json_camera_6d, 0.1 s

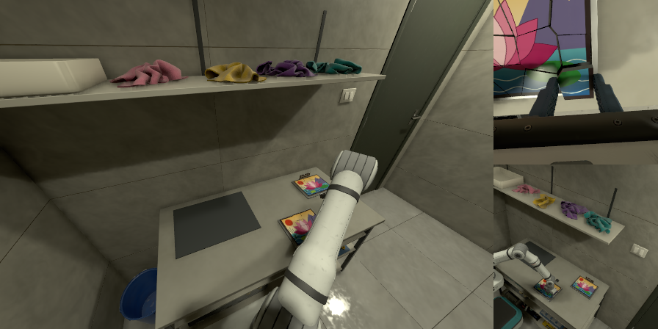R 435 334 896, 0 83 56, 93 -21 31, 45. Base. Camera 824, 0 -83 -56
{"arm": {"position": [0.435, 0.334, 0.896], "rotation": [-0.378, -0.518, 0.768, 0.926, -0.212, 0.313], "gripper": 0.045}, "base": [0.000, 0.000, 0.000]}

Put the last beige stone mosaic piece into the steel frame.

{"arm": {"position": [0.435, 0.338, 0.899], "rotation": [-0.378, -0.518, 0.767, 0.926, -0.212, 0.313], "gripper": 0.041}, "base": [0.000, 0.000, 0.000]}
